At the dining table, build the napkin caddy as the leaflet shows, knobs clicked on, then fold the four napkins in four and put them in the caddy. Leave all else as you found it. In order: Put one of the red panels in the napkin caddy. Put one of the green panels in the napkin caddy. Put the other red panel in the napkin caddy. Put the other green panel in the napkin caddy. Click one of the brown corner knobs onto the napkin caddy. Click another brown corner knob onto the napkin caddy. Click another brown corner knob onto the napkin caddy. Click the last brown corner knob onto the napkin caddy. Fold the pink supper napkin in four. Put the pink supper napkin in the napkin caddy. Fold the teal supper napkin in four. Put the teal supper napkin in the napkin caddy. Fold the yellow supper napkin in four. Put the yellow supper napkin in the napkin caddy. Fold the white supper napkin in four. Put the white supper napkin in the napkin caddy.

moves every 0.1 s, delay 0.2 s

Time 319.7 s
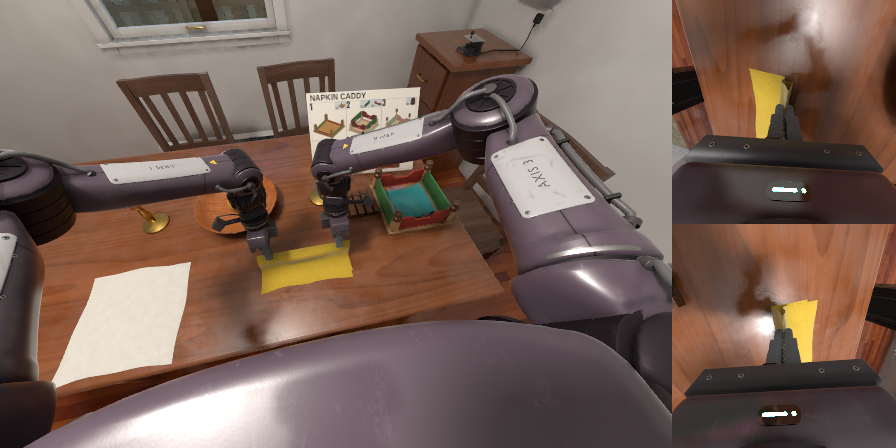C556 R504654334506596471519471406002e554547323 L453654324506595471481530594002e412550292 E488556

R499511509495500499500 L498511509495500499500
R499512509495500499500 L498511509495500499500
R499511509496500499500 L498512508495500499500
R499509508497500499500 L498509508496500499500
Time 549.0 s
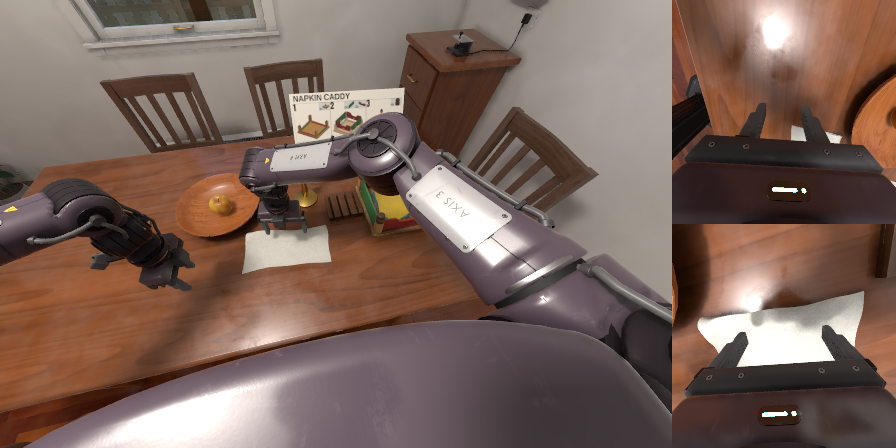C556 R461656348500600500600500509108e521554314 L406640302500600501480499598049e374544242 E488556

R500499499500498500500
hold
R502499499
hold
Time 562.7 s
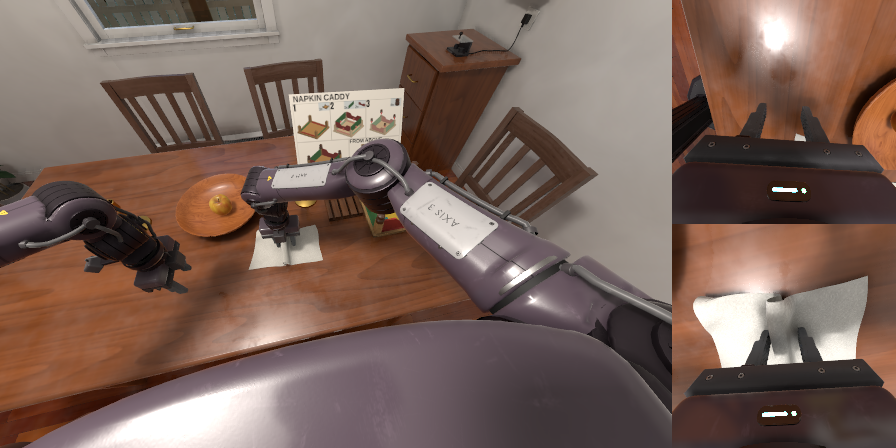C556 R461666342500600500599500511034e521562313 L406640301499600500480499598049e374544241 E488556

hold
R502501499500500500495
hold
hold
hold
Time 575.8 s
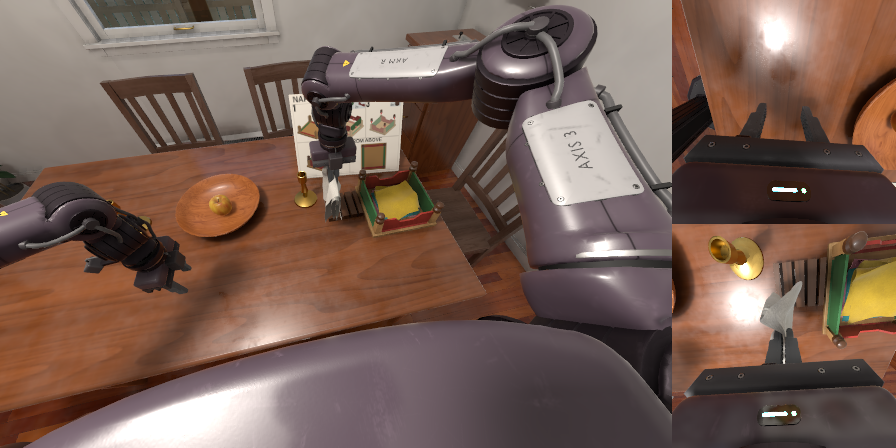C556 R505619370500600500598500520003e559528320 L405641301499600500480499598049e373544241 E488556

R545496515501500497500
R547497513501500495500
R547499511501500494500
R547499509502500494500
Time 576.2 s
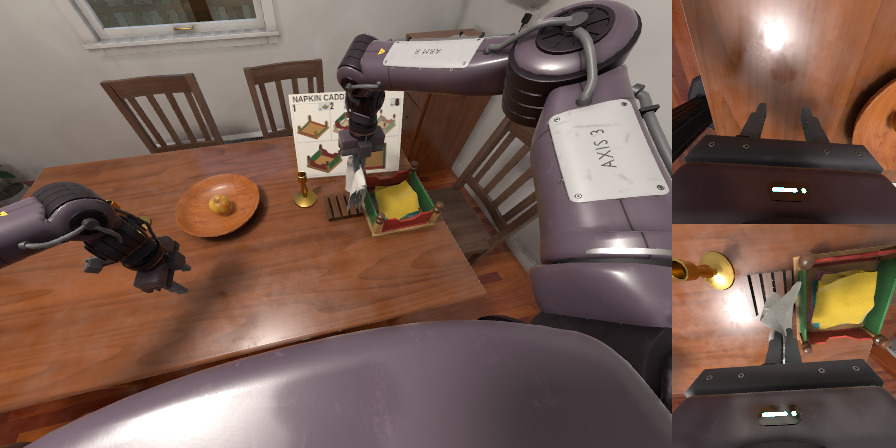C556 R524617377502600501598497520003e567527319 L405641301499600500480499598049e373544240 E488556

R548499508502500494500
R548499508501500494500
R548500509501500494500
R548500509502500494500
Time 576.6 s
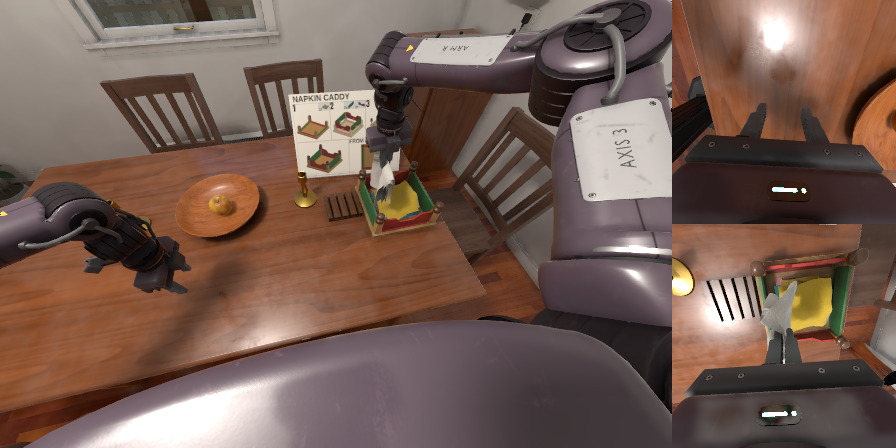C556 R544617382511599503597488520003e573526317 L405641301499600500480499598049e373544240 E488556

R547499509502500494500
R547499508501500494500
R547499508501500493500
R546501508502500493500
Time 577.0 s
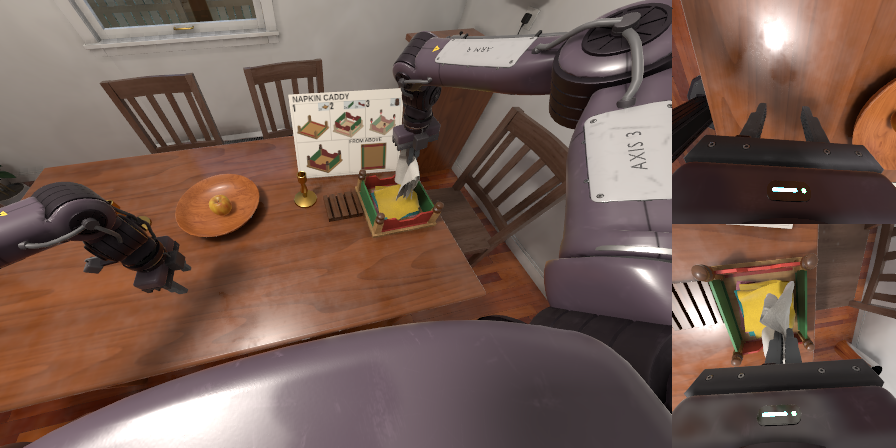C556 R565617387520598505596479520003e578527316 L405641301499600500480499598049e373544240 E488556

R538502507502500492500
R532503505502500491500
R527504505502500490500e496515505
R525506504502500490500
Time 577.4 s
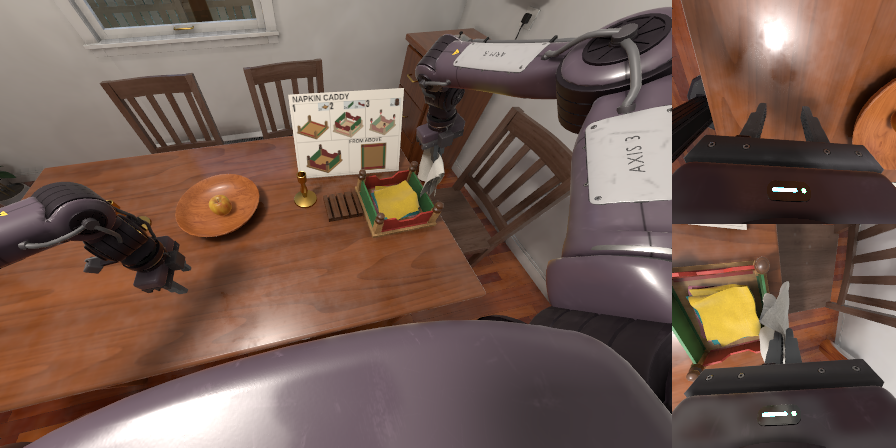C556 R584618390531595507593468519003e579529316 L405640301499600500480499598049e373544240 E488556

R518510502502500491500
R510513500502500493500
R502514498501500495500e495516504
R497513498501500497500
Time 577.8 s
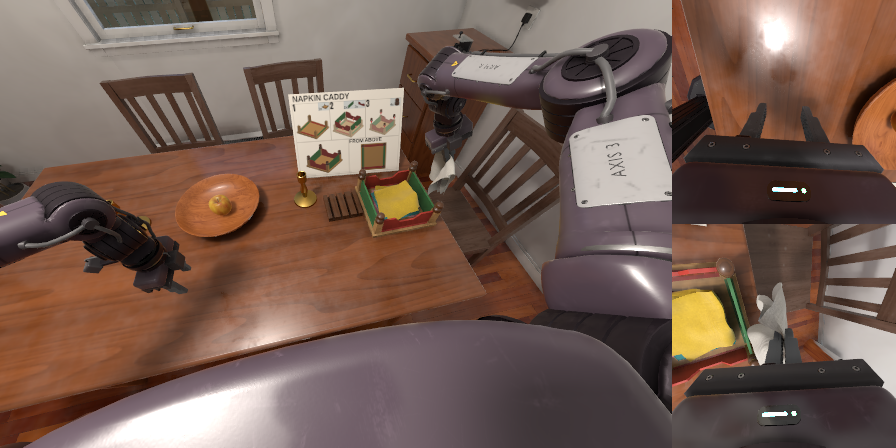C556 R593621392544589509587455518003e578534318 L405640301499600500480499598049e373544240 E488556

R494512497501500497500
R491510497501500497500
R490507497501500497500
R489506496
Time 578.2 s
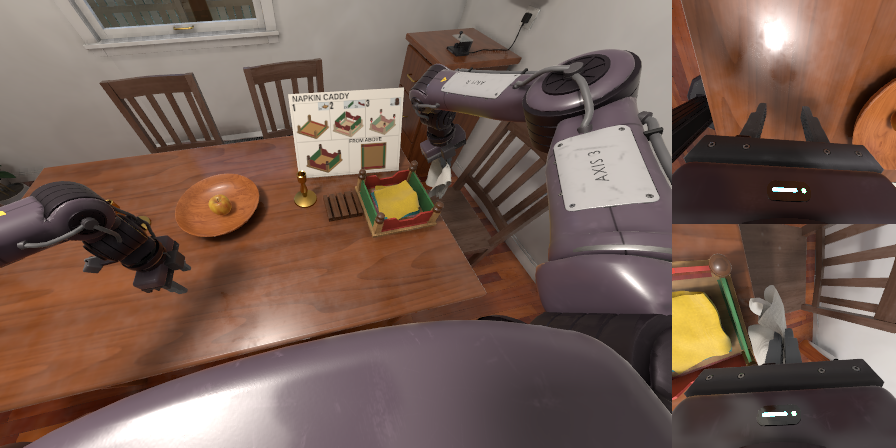C556 R591627392549587510585450518003e576538319 L405640301499600500480499598049e373544240 E488556

R488505495500500499500
R488504496500500498500
R488504496501500498500
R489504496
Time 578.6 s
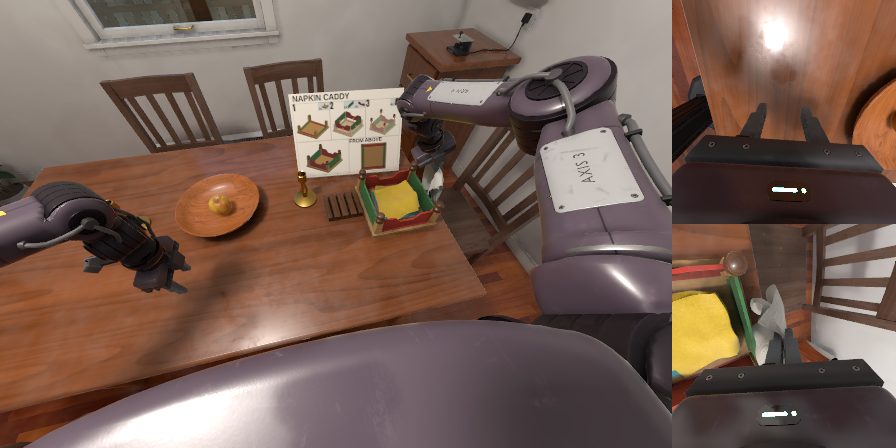C556 R586630391551585511583448517003e573540320 L405640301499600500480499598049e373544240 E488556

R493503496500500499500
R496501498
hold
hold
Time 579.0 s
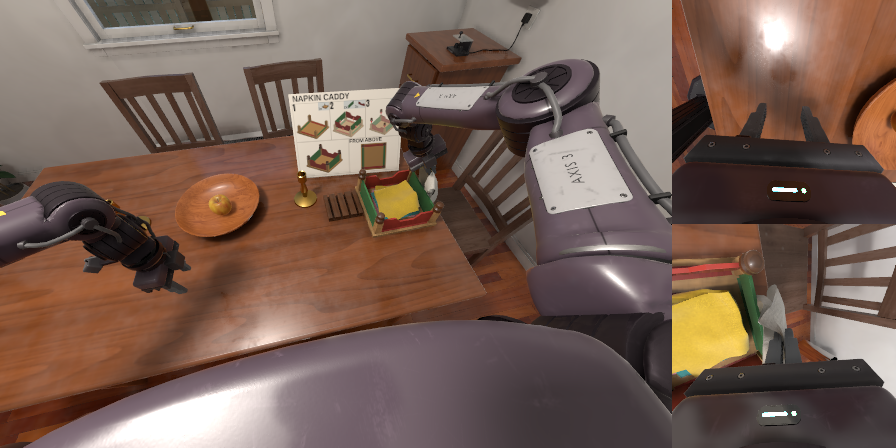C556 R582632390553584511582446517003e571541321 L405640301499600500480499598049e373544240 E488556

hold
R501499498
hold
hold
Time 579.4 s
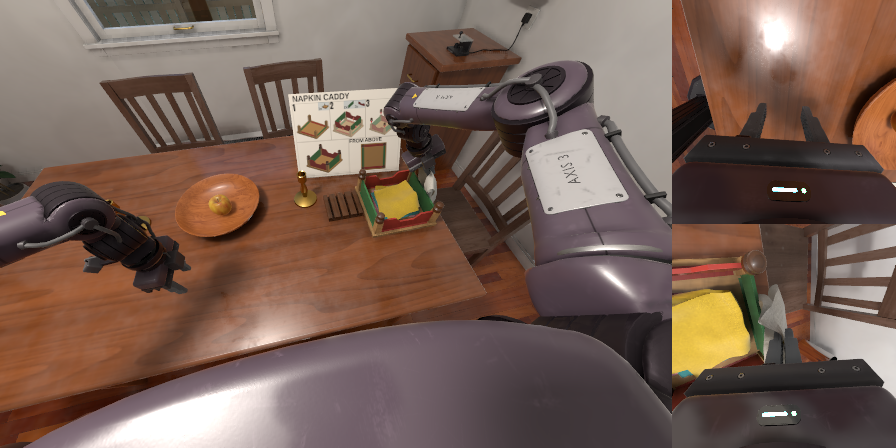C556 R582632390553584511582446517003e570541321 L405640301499600500480499598049e373544240 E488556

R499500498
R497501498
R494504497
R492505496500500499500
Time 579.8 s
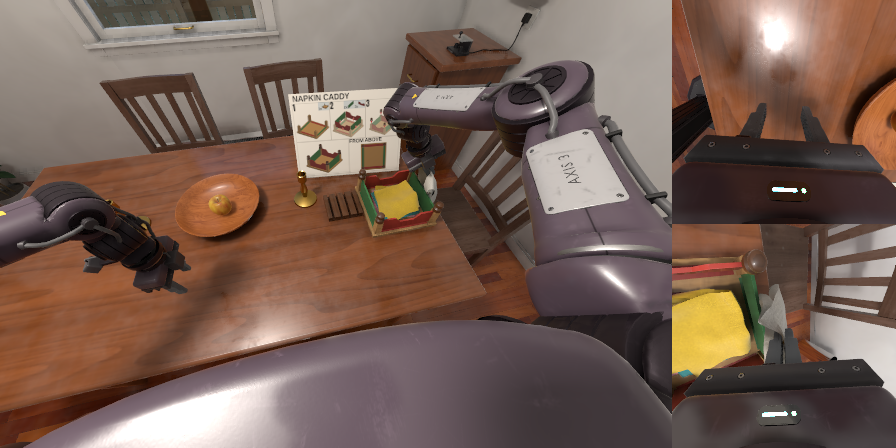C556 R581632390553584511582446517003e570541321 L405640301499600500480499598049e373544240 E488556

R491506496
R490506496
R489506495
R490506495501500499500
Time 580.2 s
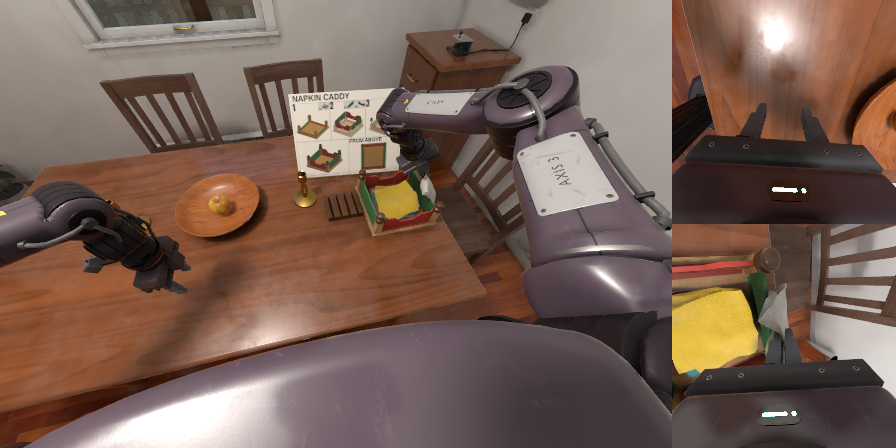C556 R577635389554583511582445517003e567543322 L405640301499600500480499598049e373544240 E488556

R490507496
R490507496
R490507496
R490507496
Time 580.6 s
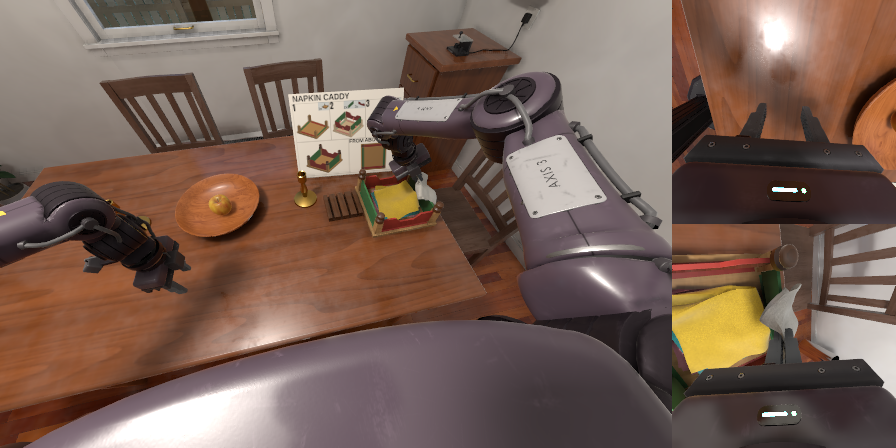C556 R572638387555583512581444517003e564545322 L405640301499600500480499598049e373544240 E488556

R490508496500500501500
R490508496
R491508497
R491507497500500501500
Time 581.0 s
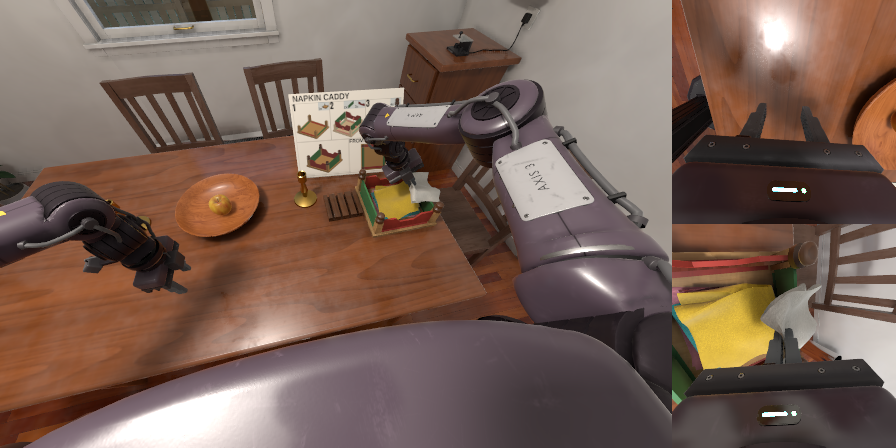C556 R567642386554583512582445517003e561547323 L405640301499600500480499598049e373544240 E488556

R490508496
R490508496
R490507497500500501500
R490506497
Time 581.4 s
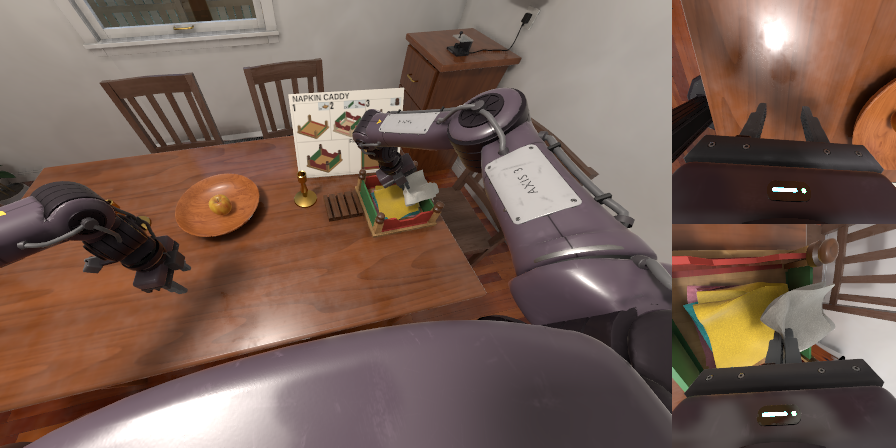C556 R562646385554584511582445517003e558550323 L405640301499600500480499598049e373544240 E488556

R490507496
R490506496500500501500
R489505496
R489505496499500501500
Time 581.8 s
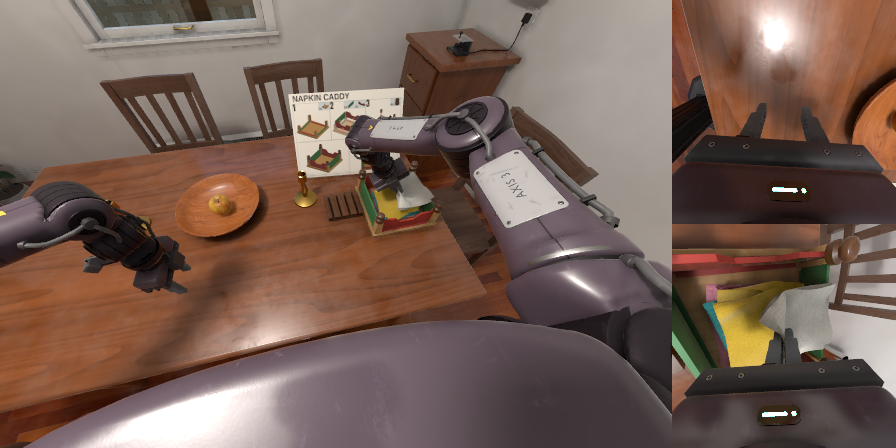C556 R558649384553584511583446517003e555552323 L405640301499600500480499598049e373544240 E488556

R489505496499500502500
R491504496
R494503497
R497502498
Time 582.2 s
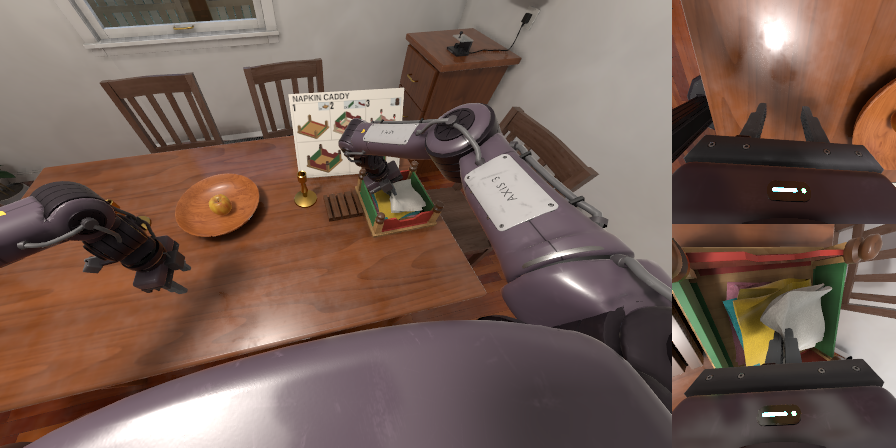C556 R552651383551585510584448517003e552554323 L405640301499600500480499598049e373544240 E488556

R499500498
hold
hold
hold
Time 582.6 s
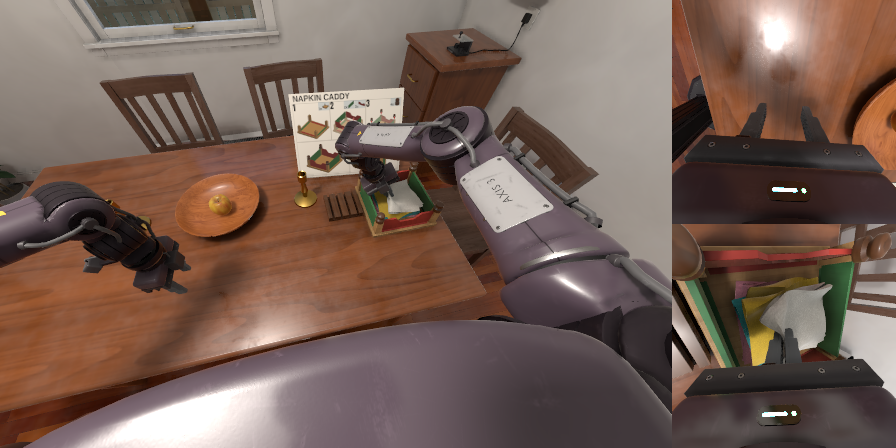C556 R551652383551585510584448517003e551555322 L405640301499600500480499598049e373544240 E488556

R502499499500500501523
hold
hold
R501500498
hold
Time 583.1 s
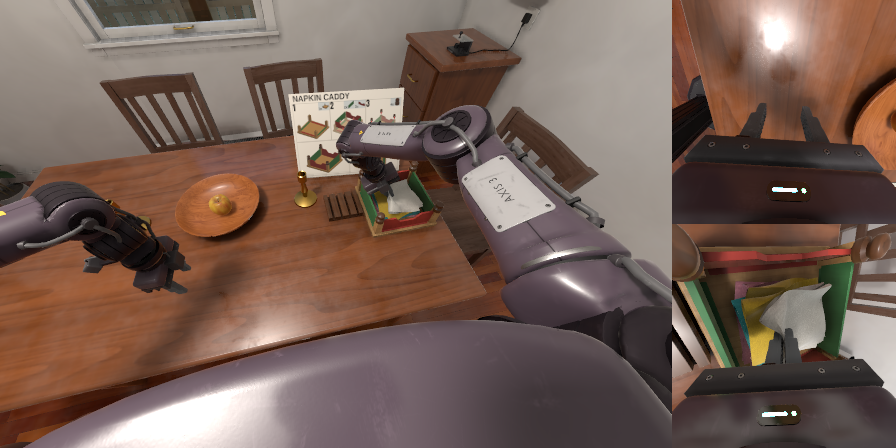C556 R551652383550586510584449517003e551555323 L405640301499600500480499598049e373544240 E488556

hold
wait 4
R500498498
R499497498
R498494498
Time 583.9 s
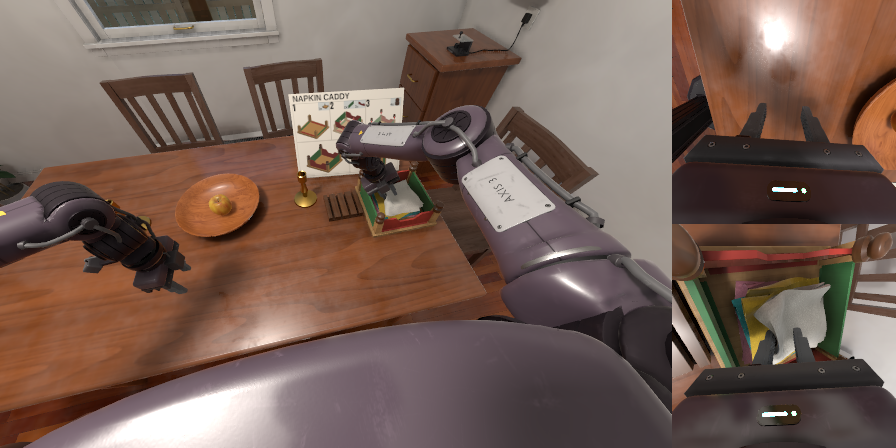C556 R551652383550586510584449517026e551555323 L405640301499600500480499598049e373544240 E488556

R496491498
R495489497
R494488497
R494488497
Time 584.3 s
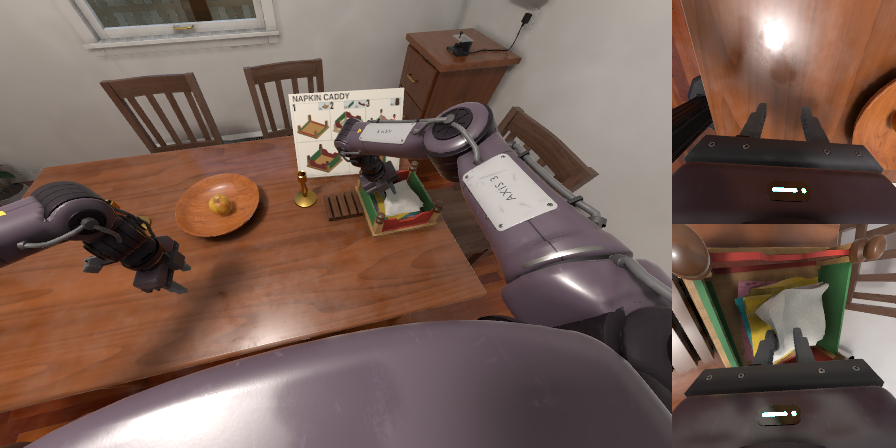C556 R549649383550586510584449517026e551553323 L405640301499600500480499598049e373544240 E488556

R494488497
R495487497
R495487497500500501500
R495485497499500505500
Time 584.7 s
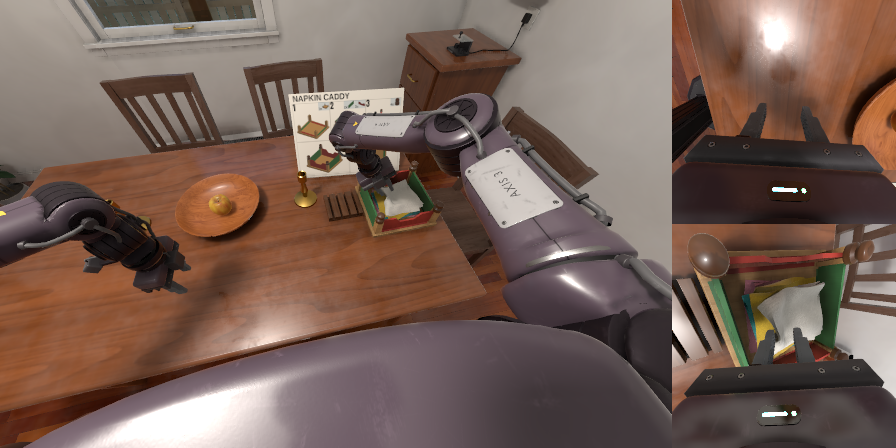C556 R546644382550586510584449517026e550550323 L405640301499600500480499598049e373544240 E488556

R496481497498500509500
R497480498498500512500e519478499
R497479498498500513500e518477498
R497479497497500513500e519482497
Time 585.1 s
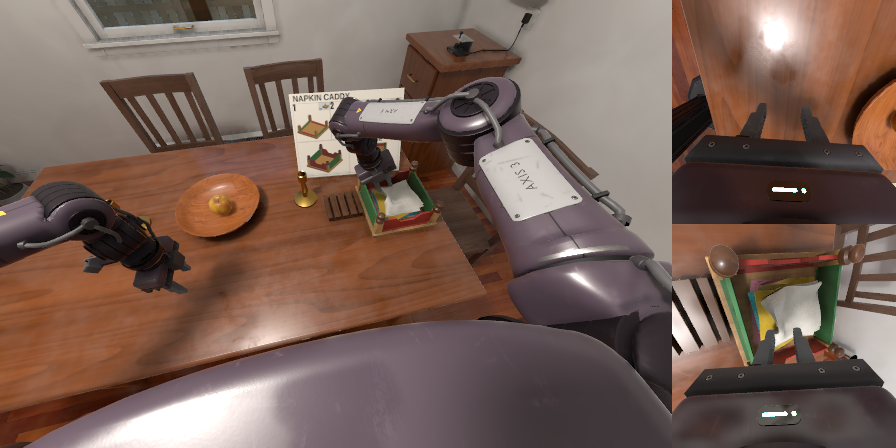C556 R543637381542590509588457518026e557542322 L405640301499600500480499598049e373544240 E488556

R497480497497500512500
R498484499498500510500
R499489499499500507500
R499494498
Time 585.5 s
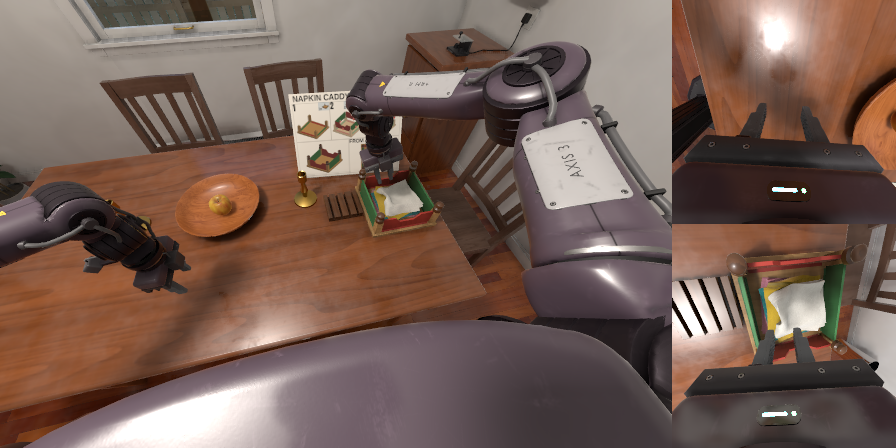C556 R542628381524597506595475520026e567535321 L405640301499600500480499598049e373544240 E488556

hold
R501499499
hold
hold
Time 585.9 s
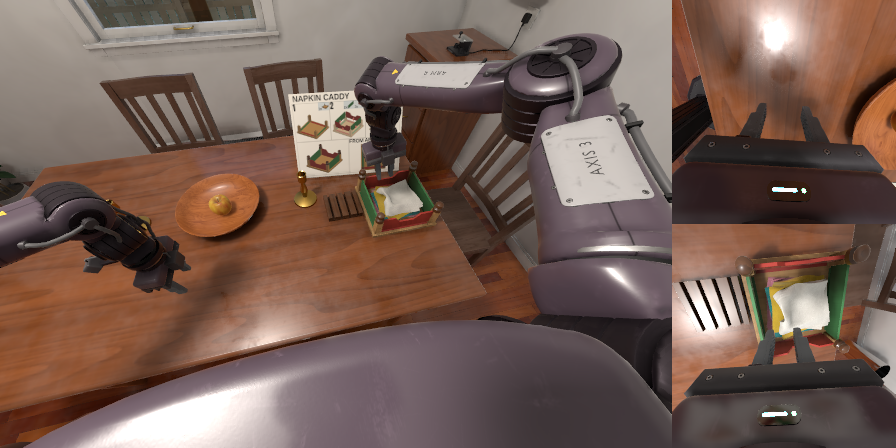C556 R541626381520598505596479520026e568534320 L405640301499600500480499598049e373544240 E488556

R502502498499500502497
R504506498499500503493
R507512499499500504500
R509516498499500506492
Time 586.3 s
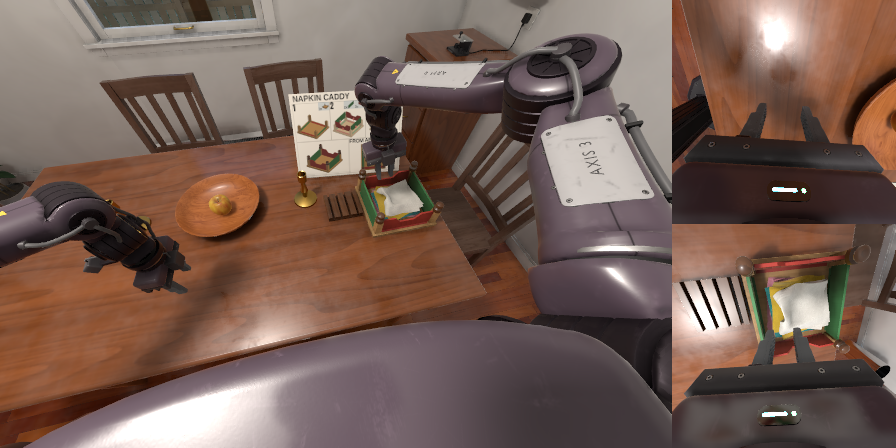C556 R541627381519598504596481520026e569535320 L405640301499600500480499598049e373544240 E488556

R509519498499500507500
R510520498498500507495
R510520498498500507500
R508519498499500507500
